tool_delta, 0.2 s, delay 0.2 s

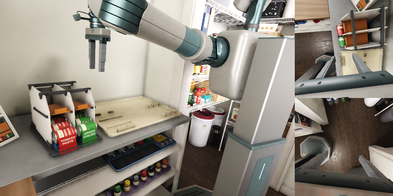R 836 325 1229, 0 100 0, 92 0 39, 128. L -220 109 759, -1 100 0, -72 -1 69, 70. Base. Camera 467, 3 29 96, 100 -10 0

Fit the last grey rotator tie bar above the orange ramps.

R500500500500500500500 L499499501501499500500 B500500500
